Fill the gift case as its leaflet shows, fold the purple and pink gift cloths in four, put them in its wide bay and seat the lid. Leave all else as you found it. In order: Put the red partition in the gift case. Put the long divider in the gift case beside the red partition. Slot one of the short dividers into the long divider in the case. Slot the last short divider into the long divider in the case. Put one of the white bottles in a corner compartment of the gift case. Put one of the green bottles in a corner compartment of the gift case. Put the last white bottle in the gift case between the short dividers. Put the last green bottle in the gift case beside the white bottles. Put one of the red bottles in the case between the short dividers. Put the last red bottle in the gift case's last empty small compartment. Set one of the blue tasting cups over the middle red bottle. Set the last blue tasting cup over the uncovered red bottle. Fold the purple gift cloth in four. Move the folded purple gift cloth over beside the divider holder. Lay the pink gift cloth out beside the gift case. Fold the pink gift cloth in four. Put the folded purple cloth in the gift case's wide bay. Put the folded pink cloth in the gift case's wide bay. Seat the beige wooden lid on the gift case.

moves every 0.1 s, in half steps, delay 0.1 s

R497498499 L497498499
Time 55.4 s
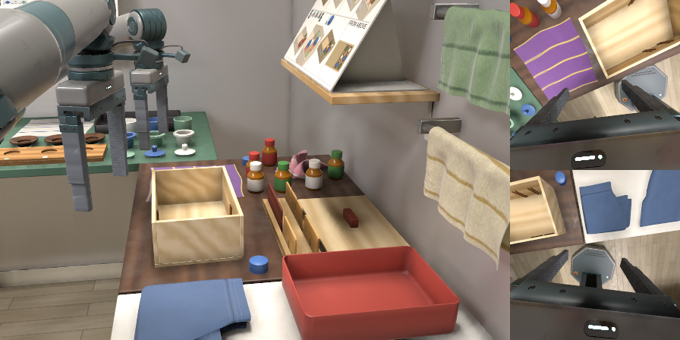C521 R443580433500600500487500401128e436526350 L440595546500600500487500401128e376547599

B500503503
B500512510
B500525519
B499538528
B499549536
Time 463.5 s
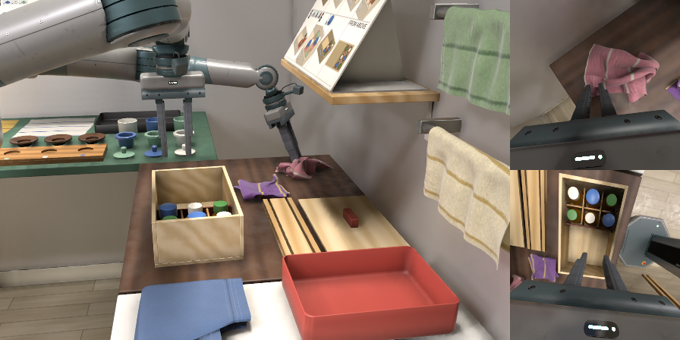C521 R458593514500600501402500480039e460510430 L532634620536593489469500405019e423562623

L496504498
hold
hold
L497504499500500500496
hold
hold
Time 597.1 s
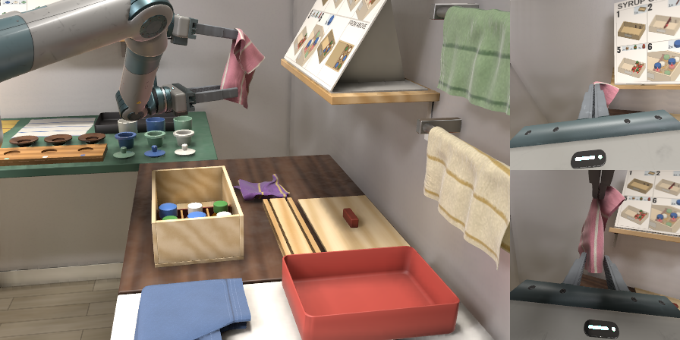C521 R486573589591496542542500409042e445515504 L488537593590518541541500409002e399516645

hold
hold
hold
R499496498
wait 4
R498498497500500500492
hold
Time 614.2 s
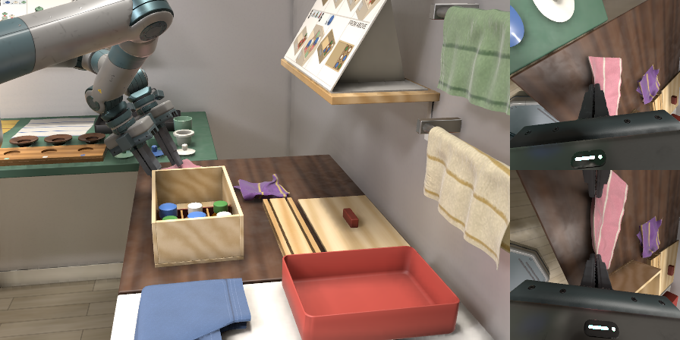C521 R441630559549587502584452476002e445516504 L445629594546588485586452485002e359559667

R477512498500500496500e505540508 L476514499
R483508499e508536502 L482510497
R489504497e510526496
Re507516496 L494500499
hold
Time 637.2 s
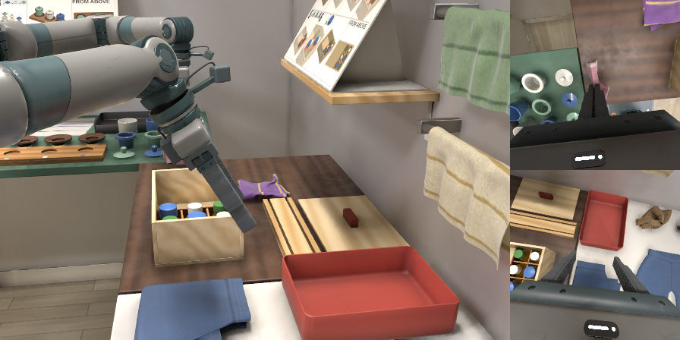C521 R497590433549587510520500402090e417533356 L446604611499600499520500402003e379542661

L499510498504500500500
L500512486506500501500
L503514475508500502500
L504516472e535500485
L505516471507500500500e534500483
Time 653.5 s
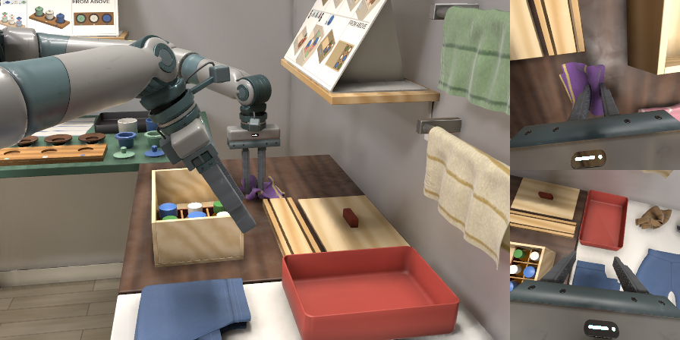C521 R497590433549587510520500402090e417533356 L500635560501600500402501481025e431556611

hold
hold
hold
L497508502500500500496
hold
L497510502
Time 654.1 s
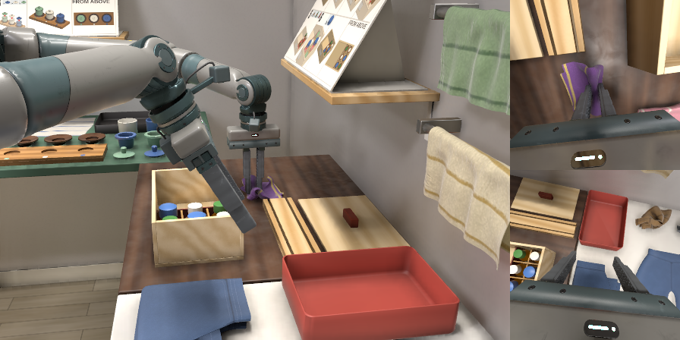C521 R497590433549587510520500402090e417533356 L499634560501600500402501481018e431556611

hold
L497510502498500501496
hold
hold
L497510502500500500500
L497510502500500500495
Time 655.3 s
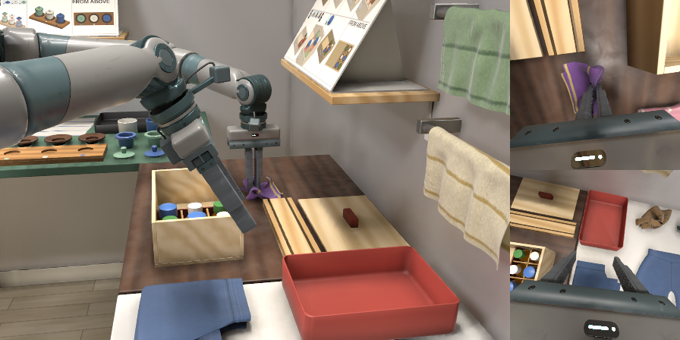C521 R497590433549587510520500402090e417533356 L499635560501600500402501481008e431556611

hold
L497508502
hold
L497510502
hold
hold
L497508502
hold
L497510502
hold
hold
L497508502
hold
L497510502
hold
hold
L497508502
hold
L497510502
hold
hold
L497508502
hold
L497510502
hold
hold
L497508502
hold
L497510502
hold
hold
L497508502
hold
L497510502
hold
hold
L497508502
hold
L497510502
hold
hold
L497508502
hold
L497510502
hold
hold
L497508502
hold
L497510502
hold
hold
L497508502
hold
L497510502
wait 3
L497502502
hold
L497496502
L494488502
L494476502
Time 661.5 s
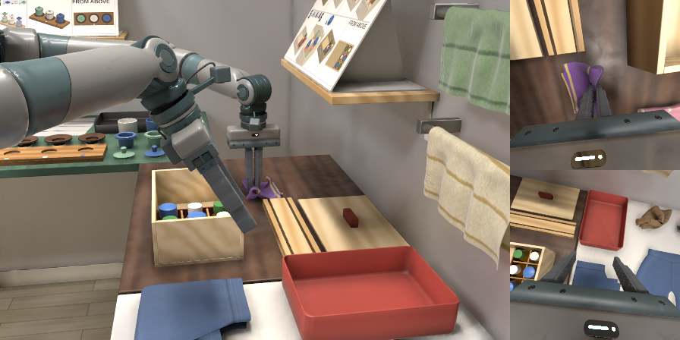C521 R497590433549587510520500402090e417533356 L499634560500600500402500481007e431556611

L493464500
L493456500
L493454500501500502495
L493456500
L493456500
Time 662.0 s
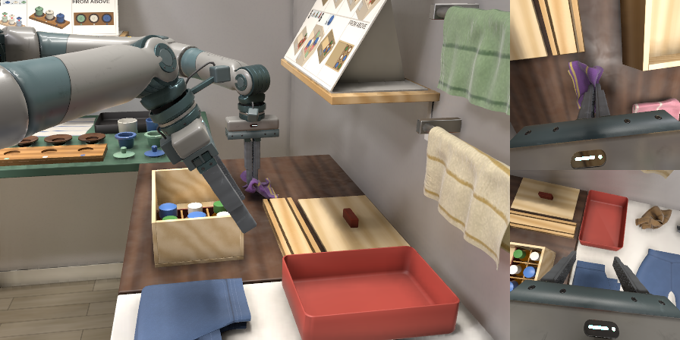C521 R497590433549587510520500402090e417533356 L498628560500600500402500480004e431553612

L493456500
L494454502
L493454500
L492452498
L491448496e502470499
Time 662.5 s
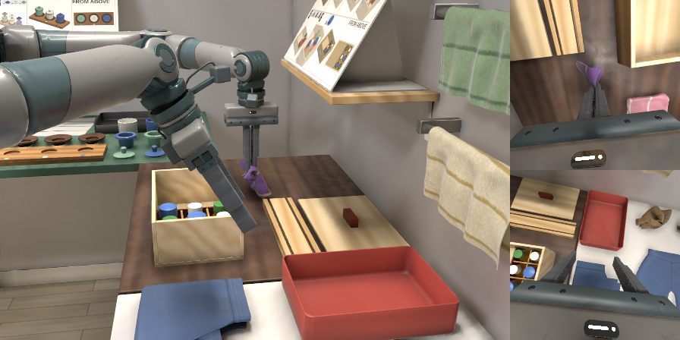C521 R497590433549587510520500402090e417533356 L497619560500600500402500480004e431549613

L488446496e500468500
L486444497e500464500
L487442494e502468496
L486440492
L486438492
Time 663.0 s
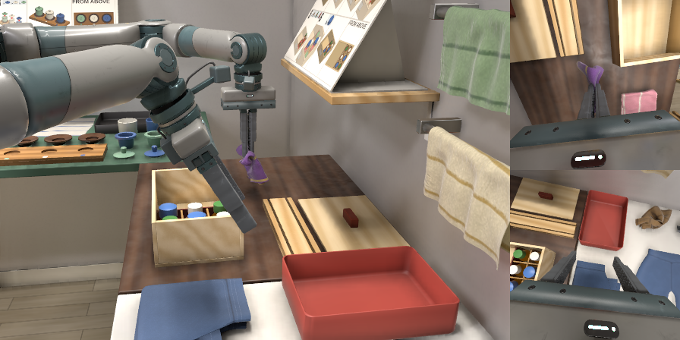C521 R497590433549587510520500402090e417533356 L496608559500600500402500480004e430542613

L486438492
L485438491
L484440489
L483444487
L482452483
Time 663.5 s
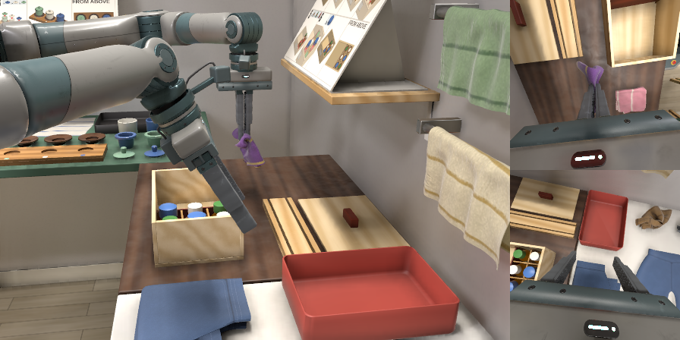C521 R497590433549587510520500402090e417533356 L493597557500600500402500480004e430536613

L482460476
L480470465
L478480457
L475486452
L474490448e512490474
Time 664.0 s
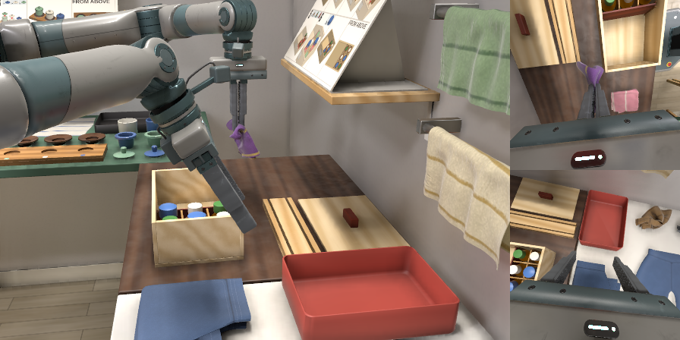C521 R497590433549587510520500402090e417533356 L490590551500600500402500480004e430532612

L473494446
L472494444
L474496443
L474494443
L475496445
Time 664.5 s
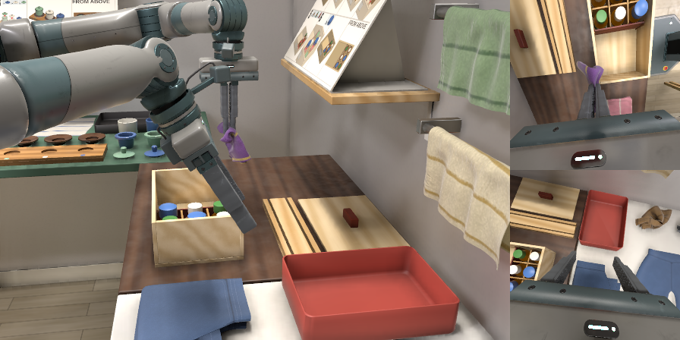C521 R497590433549587510520500402090e417533356 L485589539500600500402500480004e433530607

L475494445
L473494446
L474494448
L477496453
L480496461
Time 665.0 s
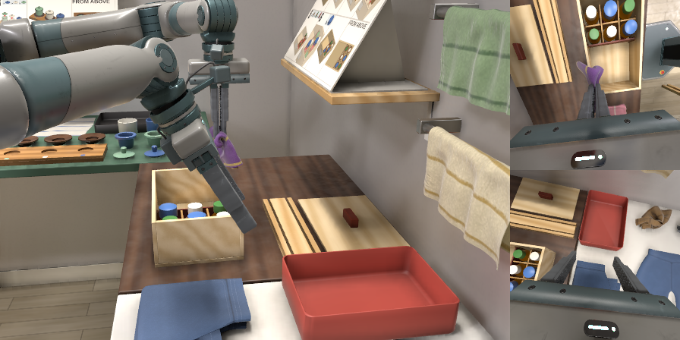C521 R497590433549587510520500402090e417533356 L480588528500600500402500480004e435530601

L485496472
L488496481
L494498490
L495498496
hold
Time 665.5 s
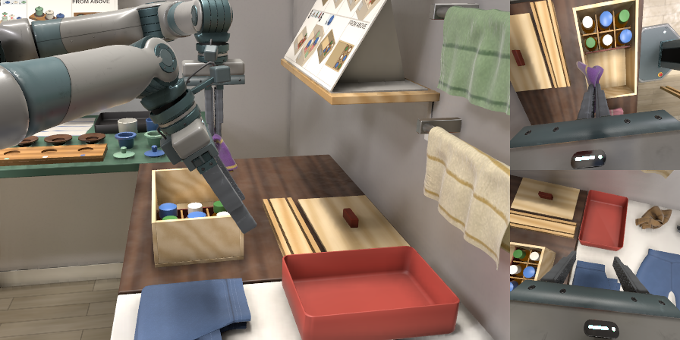C521 R497590433549587510520500402090e417533356 L478588523500600500402500480004e436530597

hold
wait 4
L496506500e501498497
L496514500
L493528500
L493540500
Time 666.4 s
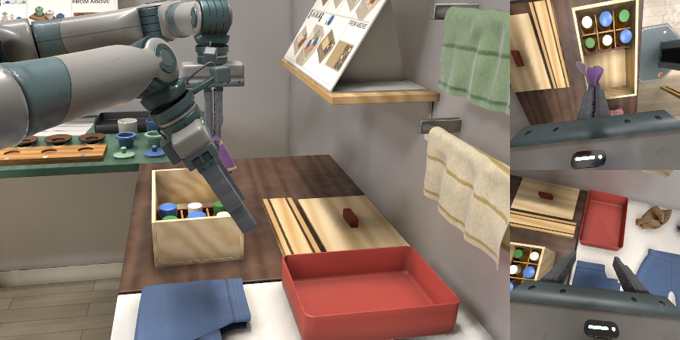C521 R497590433549587510520500402090e417533356 L478589523500600500402500480004e436529597

L490550499
L490552499
L490552499499500498500
L490552499
L493550500
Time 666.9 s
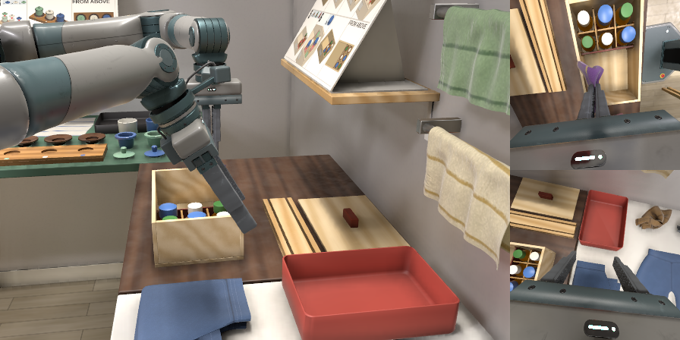C521 R497590433549587510520500402090e417533356 L476599523500600500402500480004e437535598

L496548500
L498544501
L501540502
L502540503
L502538503
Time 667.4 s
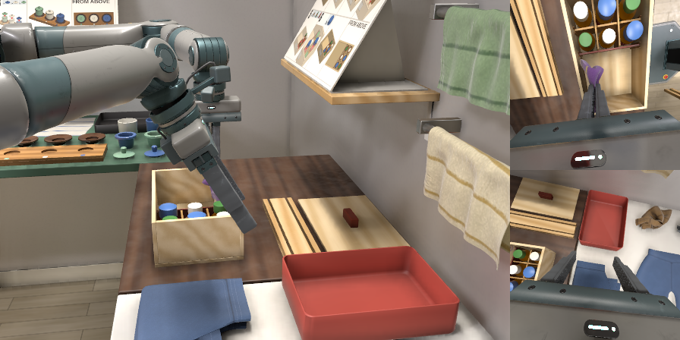C521 R497590433549587510520500402090e417533356 L476609523500600500402500480004e437541598

L498534501
L490530499
L482524497e500510500
L475520497
L472518496
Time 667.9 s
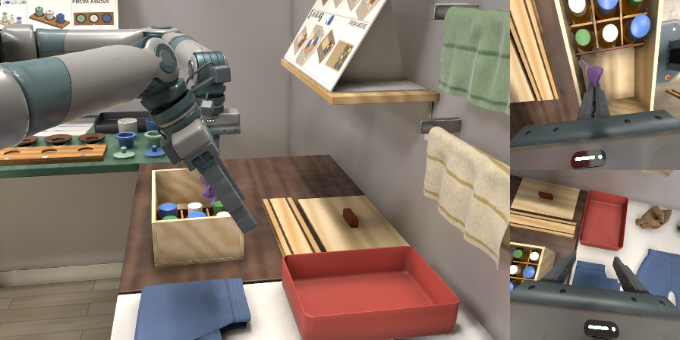C521 R497590433549587510520500402090e417533356 L475616522500600500402500481004e437545598

L472518496
L471518495
L471518495
L469518496
L469518496
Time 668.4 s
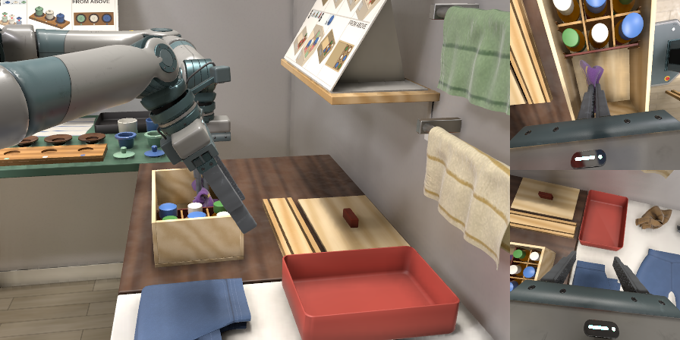C521 R497590433549587510520500402090e417533356 L470619521500600500402500481004e436547599

L472518496
L472518496
L471518495
L471518495
L471518495
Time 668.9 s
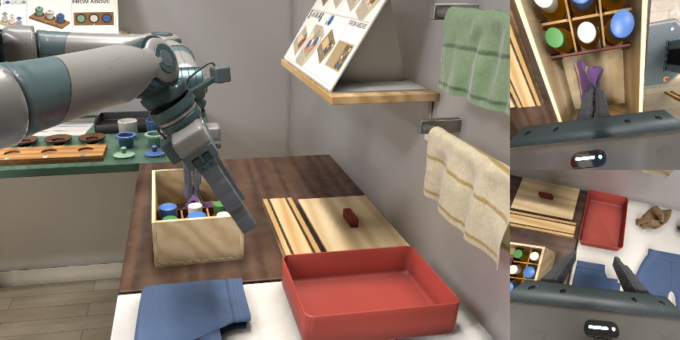C521 R497590433549587510520500402090e417533356 L465623520500600500402500481004e436550600

L472518496
L472518496
L473518495
L473518495
L476518496
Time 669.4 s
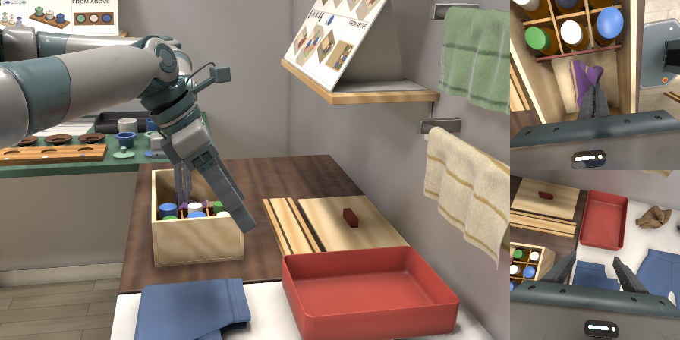C521 R497590433549587510520500402090e417533356 L459627519500600500402500480004e436552601

L479516497
L485512498
L488506500
L494502502
hold
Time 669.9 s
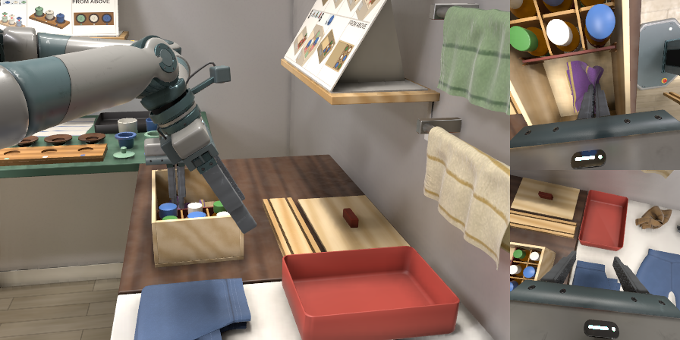C521 R497590433549587510520500402090e417533356 L456630518500600500402500481004e435555601

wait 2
L498502501
L498506501
L498512501
L498512501
L498508501
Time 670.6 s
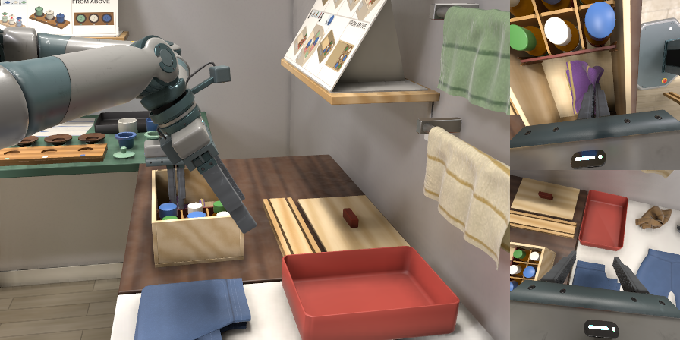C521 R497590433549587510520500402090e417533356 L456631519500600500402500480004e435555601

L498502501
hold
L498502501
hold
hold
L498504501
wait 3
L498502501499498498510
L498502501499498498506
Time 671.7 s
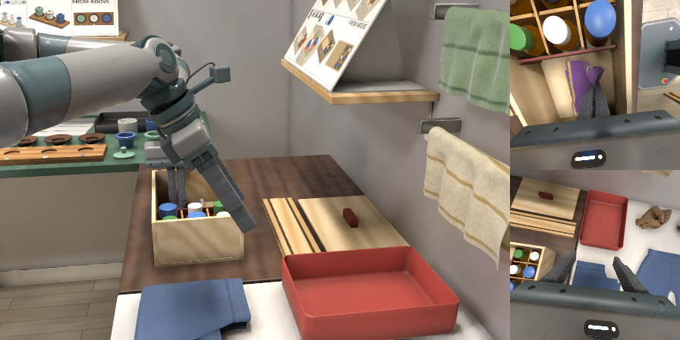C521 R497590433549587510520500402090e417533356 L456632519500600500402500480006e435556601

hold
L497500502500500500497
hold
L497500499500500500504
L497500499500500500508
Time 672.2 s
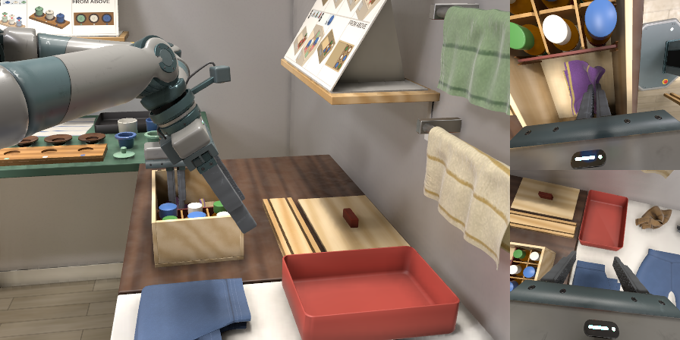C521 R497590433549587510520500402090e417533356 L456632519500600500402500480008e435556601

L498500501
L498502501500500500505
hold
L498504501500500500505
hold
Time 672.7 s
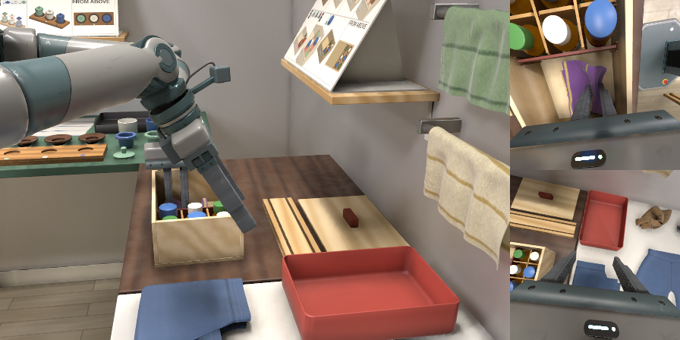C521 R497590433549587510520500402090e417533356 L456632519500600500402500480024e435556601

L497502502500500500505
L497504502
L497504502500500500504
hold
L498504501500500500505
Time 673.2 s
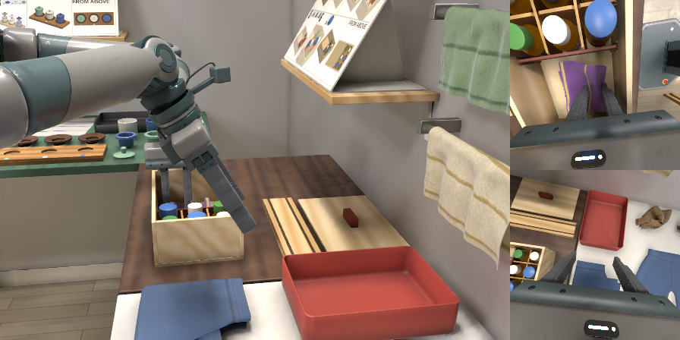C521 R497590433549587510520500402090e417533356 L456632519500600500402500480033e435556601

hold
L498502501500500500505
hold
L497504502500500500505
hold
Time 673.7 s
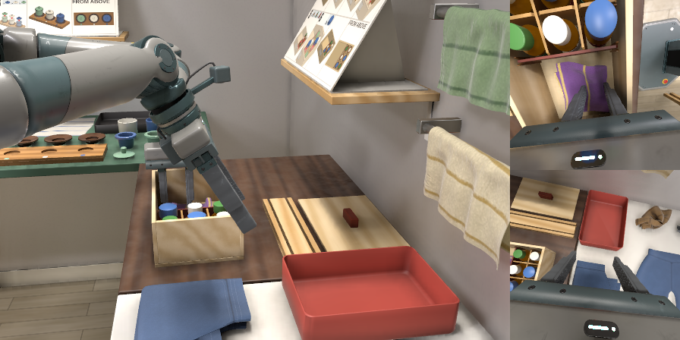C521 R497590433549587510520500402090e417533356 L456632518500600500402500480047e435556600

L497504502500500500505
hold
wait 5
L498494501
L498486501
L499474503
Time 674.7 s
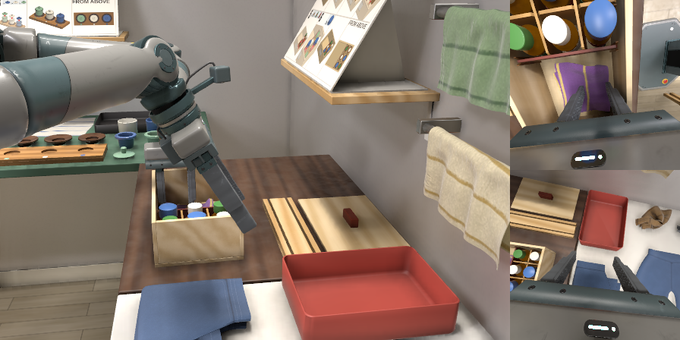C521 R497590433549587510520500402090e417533356 L456632519500600500402500480052e435556600

L499464503499502498497
L499456503
L498452504
L498444504500500500500
L498438504
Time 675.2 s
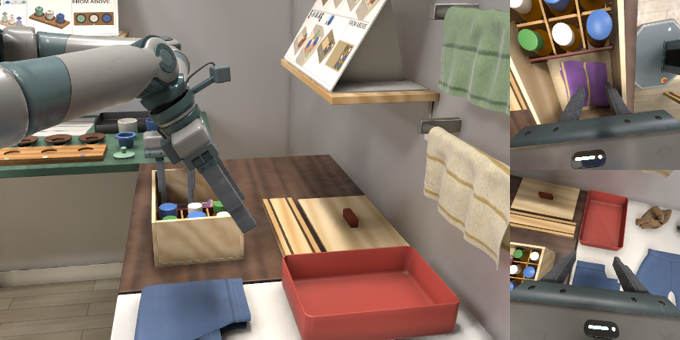C521 R497590433549587510520500402090e417533356 L456625519501600500402501481049e435553601

L499430506
L499426506500500500503
L499424506
L499424506
L499434506
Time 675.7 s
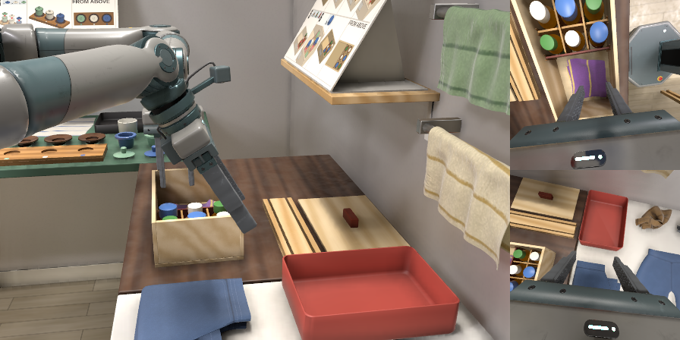C521 R497590433549587510520500402090e417533356 L457612520501600500402501480052e435545602

L498446504
L498466504
hold
hold
L498496501
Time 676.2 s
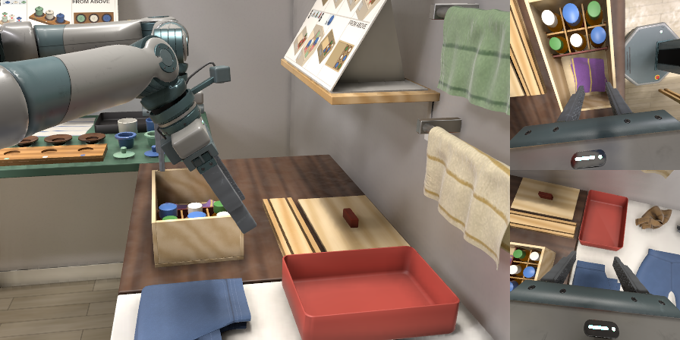C521 R497590433549587510520500402090e417533356 L457603520501600500402501481052e435539603

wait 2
L497498507
L496498512
L493498526e491494520
L490498537
L488496552
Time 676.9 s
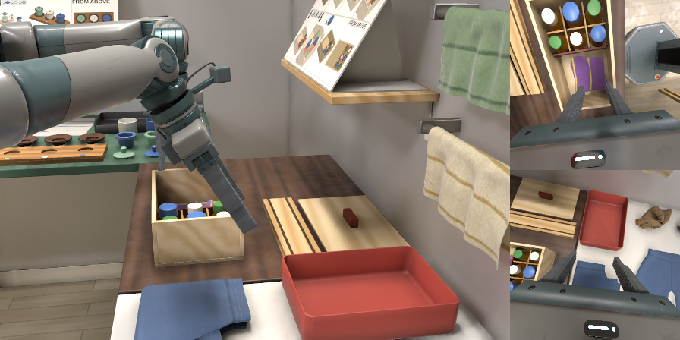C521 R497590433549587510520500402090e417533356 L457603521501600500402501481052e435539604

L485496566
L484494579
L481496586
L481498590
L481502590
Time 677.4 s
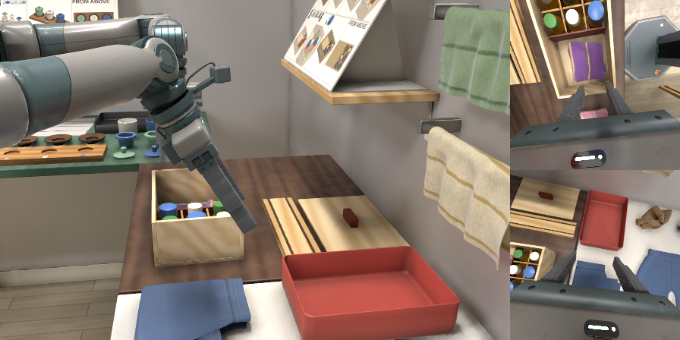C521 R497590433549587510520500402090e417533356 L454603534501600500402501481052e429538616

L481508590
L483512589
L483520589
L483524589
L482530587e444516561
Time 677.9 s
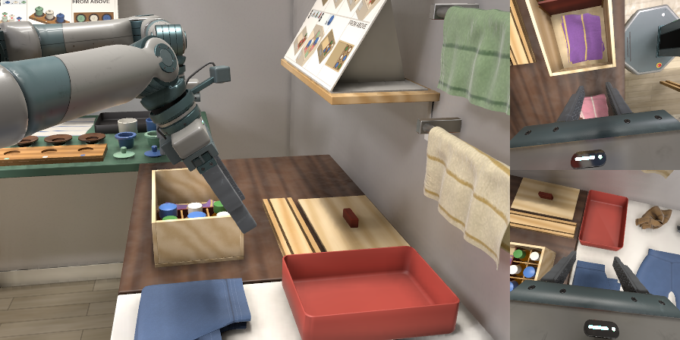C521 R497590433549587510520500402090e417533356 L451604552501600500402501481052e419540631

L482530587e442514558
L483532586
L483534586
L485534581
L485534573
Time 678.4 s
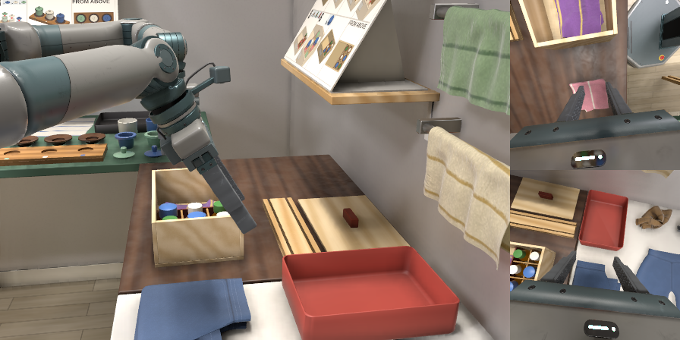C521 R497590433549587510520500402090e417533356 L448611569501600500402501481052e407544643

L486536563
L488538552
L491540541
L495538529
L496534519
